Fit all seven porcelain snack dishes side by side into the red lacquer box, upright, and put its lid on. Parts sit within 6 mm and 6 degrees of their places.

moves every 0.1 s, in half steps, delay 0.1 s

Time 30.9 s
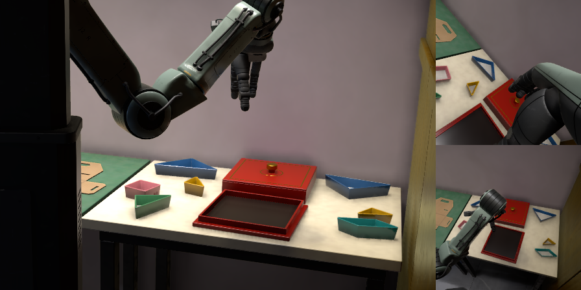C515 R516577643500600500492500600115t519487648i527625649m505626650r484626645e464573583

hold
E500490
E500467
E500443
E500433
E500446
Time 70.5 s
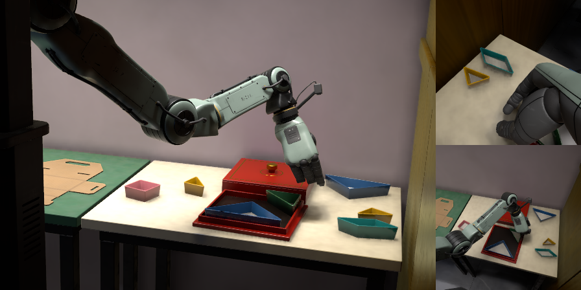C515 R568628662545582537505538408005t520539649i521573650m508552589r487549580e476583610

R458500550500490500500 B500500476
R456500552500490500500 B500500476
R455500553502490501500 B500500475
R457500552502490501500 B500500475
R458500550500490500500 B500500476
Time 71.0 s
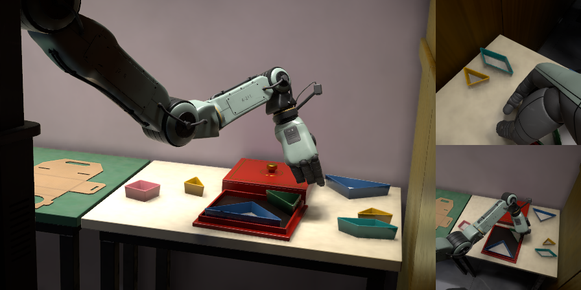C515 R568628662545581537505539408005t520539649i521573650m508552589r487549580e476584610

R457500553500490500500 B500500476
R456500553500490502500 B500500475
R457498552500490502500 B500500475
R457498550500490500500 B500500476
R456500551500490500500 B500500476
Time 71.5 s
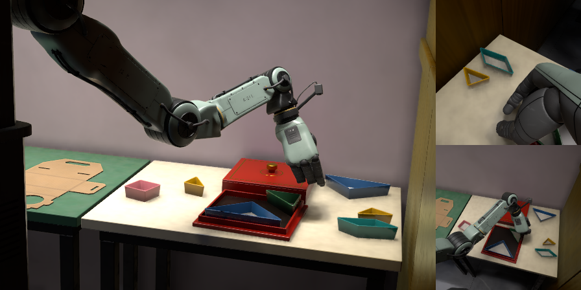C515 R568628662545582536505538408005t520539649i521573650m508552589r487549580e477584609

R457500552500490500500 B500500476
R458500552502490500500 B500500477
R457500551502490500500 B500500477
R458500550500490500500 B500500477
R459500548500490500500 B500500477
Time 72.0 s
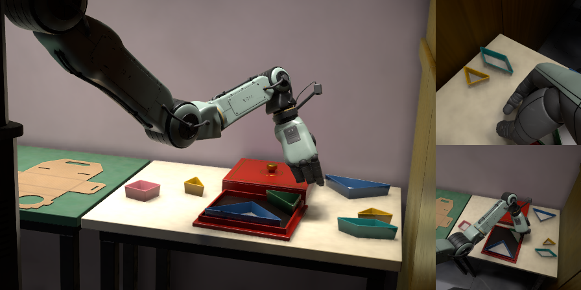C515 R567628662545582537505539408005t520539649i521573650m508552589r487549580e478585609

R460500547500490500500 B500500478
R459500546500492500500 B500500478
R460498547500492500500 B500500479
R461500547500490500500 B500500479
R462500546500490500500 B500500479
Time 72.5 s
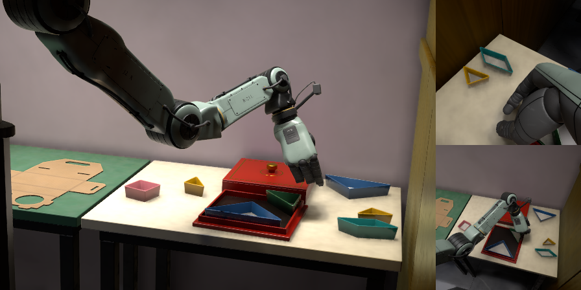C515 R567628663545582536505538408005t520539649i521573650m508552589r487549580e478584608

R463500544500492502500 B500500480
R463500543502492502500 B500500480
R464500542502492500500 B500500481
R464500540500492500500 B500500481
R467498541500492500500 B500500482
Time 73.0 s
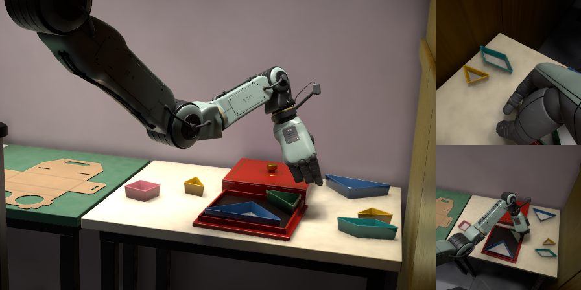C515 R567628663544582537505539408005t520539649i521573650m508552589r487549580e479585608

R468500541500492500500 B500500483
R468500540500492500500 B500500483
R468500536500492500500 B500500483
R470500534500492500500 B500500484
R471500535500494500500 B500500485
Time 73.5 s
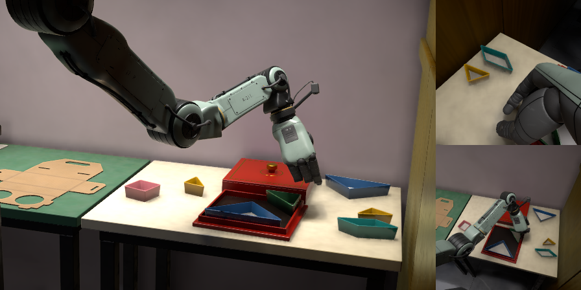C515 R566628664544582537506538408005t520539649i521573650m508552589r487549580e479584608

R471500533500494500500 B500500486
R473500531500494502500 B500500487
R475500531500494502500 B500500487
R477498529500494500500 B500500488
R476500525500494500500 B500500489
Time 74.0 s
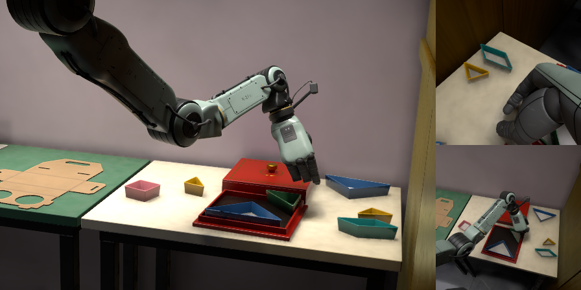C515 R565628665544582537506538408005t520539649i521573650m508552589r487549580e479583608

R477500525502494500500 B500500489
R480500523 B500500490
R482500520500496500500 B500500491
R481500523 B500500492
R482500521500496500500 B500500492
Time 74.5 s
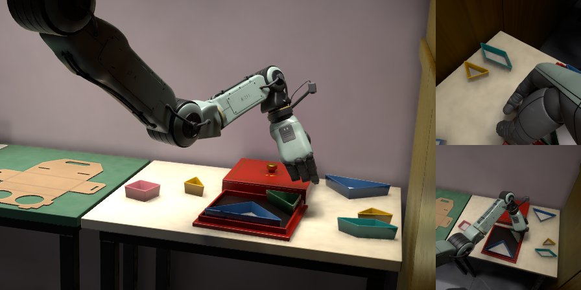C515 R565628666544582538507539408005t520539649i521573650m508552589r487549580e479584608

R485500516500496500500 B500500493
R487500514500496500500 B500500494
R487500514 B500500495
R489500513500498500500 B500500496
R490500511500498500500 B500500497
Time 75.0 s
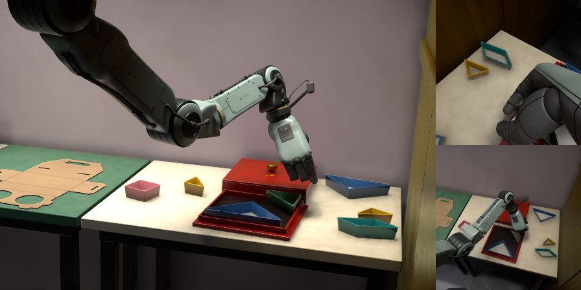C515 R564628667544582538508539408005t520539649i521573650m508552589r487549580e478584608

R492500508500498500500 B500500497
R493500506
R495498505500498500500
R495498505
R497500505
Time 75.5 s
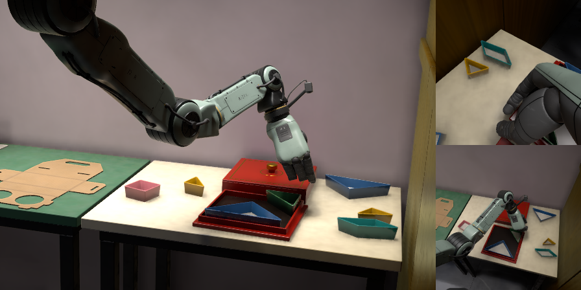C515 R563628668543582538509539408005t520539649i521573650m508552589r487549580e478583608

R497500503
R498500501
hold
hold
E507500
E527500
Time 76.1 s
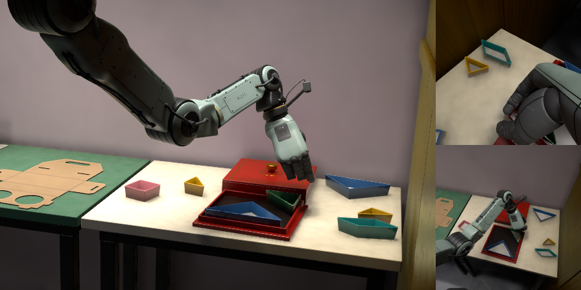C515 R562628669543582538509539408005t520539649i521573650m508552589r487549580e478583609

E558500
E590500
E618500
E637500
E644500
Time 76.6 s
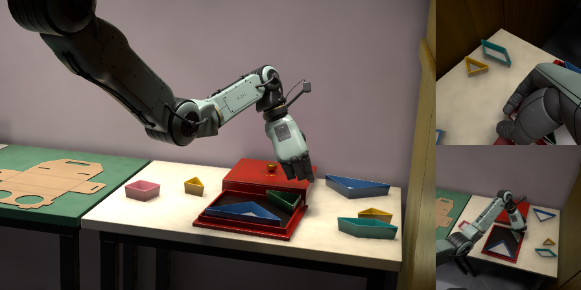C515 R562628669543582538509539408005t520539649i521573650m508552589r487549580e478583609

E640500
E624500
E598500
E564500
hold
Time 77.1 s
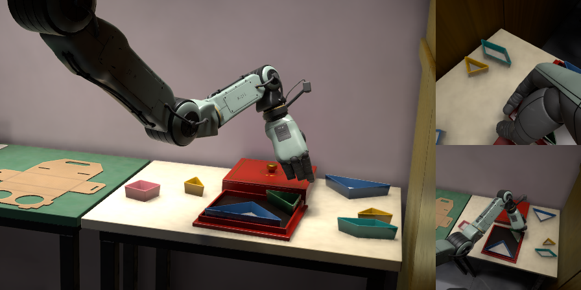C515 R562628669543582538509539408005t520539649i521573650m508552589r487549580e478583609

hold
hold
hold
hold
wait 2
B504500500
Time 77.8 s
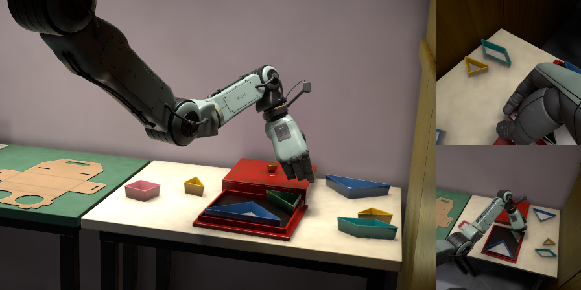C515 R562628669543582538509539408005t520539649i521573650m508552589r487549580e478583609

B515500500
B528500500
B539500500
B546500500
B549500500
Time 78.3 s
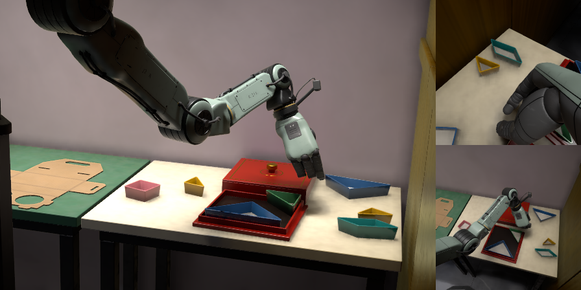C515 R571628674544581539509539408005t520539649i521573650m508552589r487549580e487583614

B548500500
B542500500
B531500500
B518500500
hold
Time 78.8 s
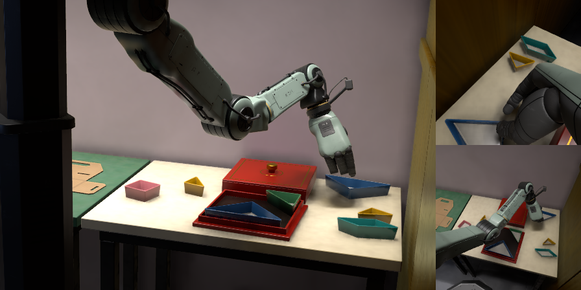C515 R593629687543582538509538408005t520539649i521573650m508552589r487549580e508583626

hold
hold
hold
hold
R511508504
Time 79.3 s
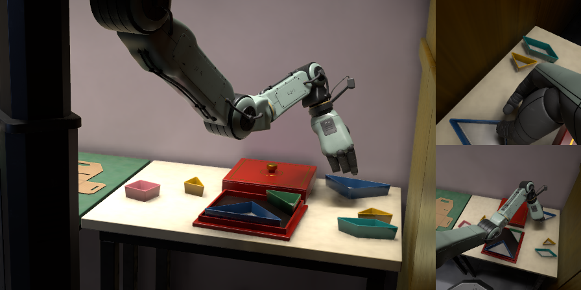C515 R593628687543582538509539408005t520539649i521573650m508552589r487549580e509583627

R519512505
R531520511
R539530515
R535534513
R526530508
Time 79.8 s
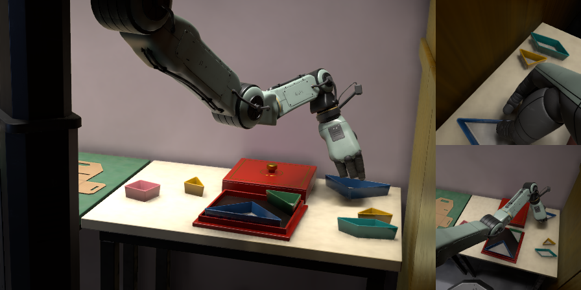C515 R600633689543582538509538408005t520539649i521573650m508552589r487549580e514576630

R512516503
hold
hold
hold
R499522498t500502500i500499500
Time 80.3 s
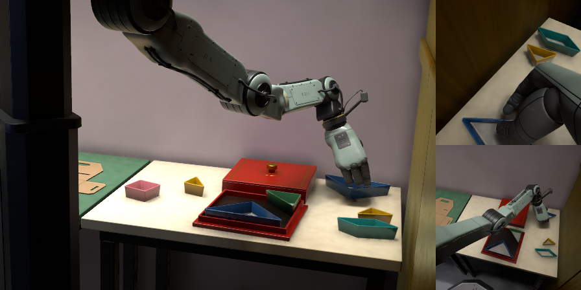C515 R604637691543582538509539408005t520539649i521573650m508552589r487549580e517571632

R497542500500502503500t500505500i500496501
R497540500t500505500
R500526500500500500500t500505500i501495500
R499514498t500505500i501493500
Rt500500499i501493500
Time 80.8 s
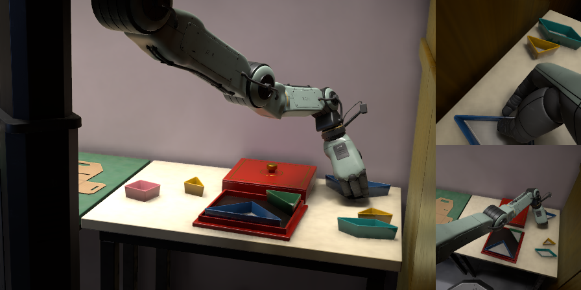C515 R603646690543582538508538408000t520543649i521569651m508552589r487549580e519566634

Rt500502499i501496499
Rt500508498i501493497m500500499r500500499
Rt502516495i502489495m500500496r500500496
Rt502518494i502485494
Rm500500496r500500496
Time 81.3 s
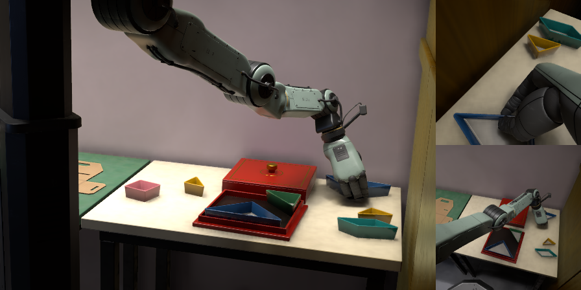C515 R603646690543582538508538408000t519547648i522565650m508552588r487549578e519566634

Ri503484494m500500496r500500497
Rm500500496r500500497
Rm500500496r500500497
Rm500500496r500501497
hold
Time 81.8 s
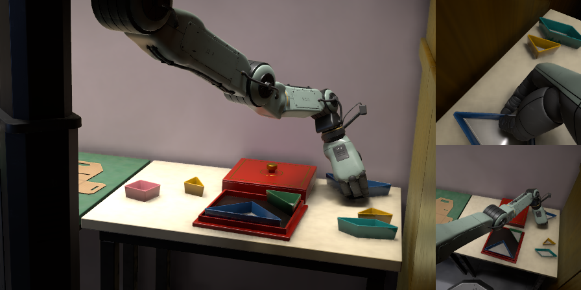C515 R603646690543582538508538408000t519548648i523565650m508553582r487549573e519566634

Rm500500497r500501497
Rm500501497r500501497
hold
R500492500
R500482500m500501499r500501499
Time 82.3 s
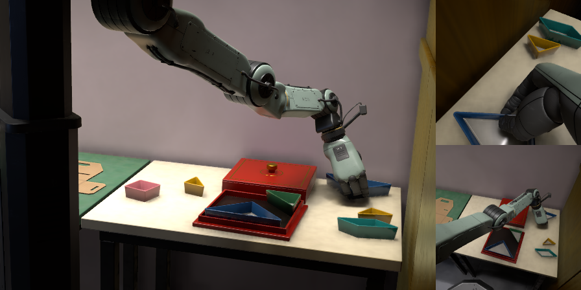C515 R603646690543582538508538408000t519548648i523565650m508553577r487550568e519566634

R500470500
R500462500
R500464500
R500472500
R499486498
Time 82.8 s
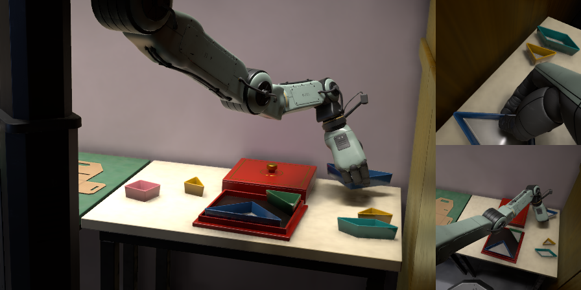C515 R603638691543582538508538408000t519548648i523565650m508554576r487551567e517570632

R500496500
hold
Rt503515495
R500498500
R500492500
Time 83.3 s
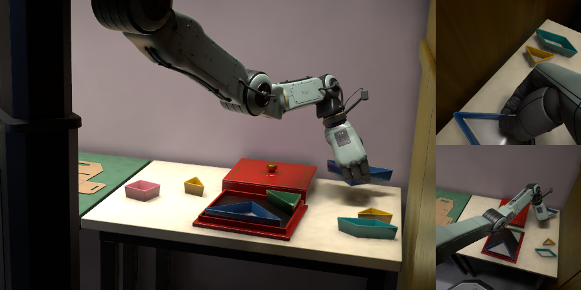C515 R603636690543582538508538408000t520548648i523565650m508554576r487551567e517571632

R499484498
R489480496500494500500
R480478490500486500500
R471482485500482500500
R464490483500478500500
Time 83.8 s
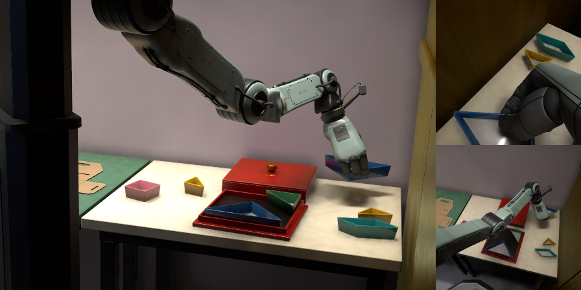C515 R601632689541582540513538408000t520548648i523565650m508554576r487551567e514577629

R458494482500474500500
R453496478500472500500
R448498475497468500500
R444500473499464498500
R442500474500464500500
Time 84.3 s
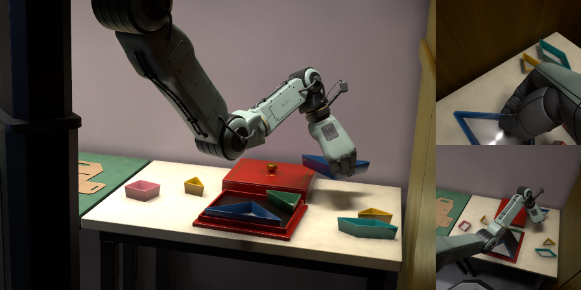C515 R588630684529583548536537414000t520548648i523565650m508554576r487551567e503595618

R442500474500464500500
R443500476499464498500
R443502476498464501500t504515495
R443500476498464501500
R443500476500464500500
